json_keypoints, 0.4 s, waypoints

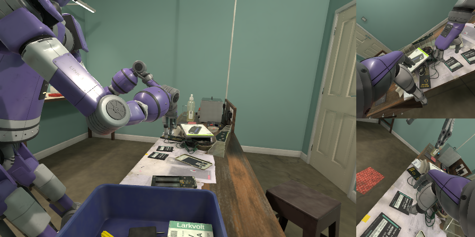R 503 95 78, 1 2 -100, 37 93 2, 56, tips 15 11 124, 23 82 125, 6 82 125, -10 40 66. L 480 263 192, 0 0 -100, -94 34 0, 96, tips 15 12 123, 21 -106 124, 4 -106 125, -13 -107 122. Base. Camera 309 -752 329, 27 94 -20, 96 -27 5
{"right": {"points": [501.5, 93.1, 198.0, 488.7, 59.9, 77.3, 516.5, 130.6, 78.8], "thumb": [15.0, 11.0, 124.3], "index": [23.5, 82.1, 125.5], "middle": [6.2, 81.9, 125.5], "ring": [-10.0, 40.0, 66.3]}, "left": {"points": [479.9, 262.4, 311.8, 425.3, 282.7, 191.9, 534.3, 243.1, 191.7], "thumb": [15.0, 12.0, 123.1], "index": [21.1, -105.7, 124.2], "middle": [4.0, -106.2, 125.3], "ring": [-12.5, -106.9, 121.5]}, "base": [0.0, 0.0, 0.000]}

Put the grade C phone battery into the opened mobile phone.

{"right": {"points": [460.6, 32.8, 203.5, 442.1, 1.3, 82.9, 480.2, 68.1, 84.1], "index": [23.5, 82.4, 125.4], "middle": [6.2, 82.5, 125.4], "ring": [-10.0, 40.2, 66.0]}, "left": {"points": [479.9, 262.4, 311.9, 425.3, 282.7, 192.0, 534.3, 243.0, 191.8]}, "base": [0.1, -0.1, 0.000]}
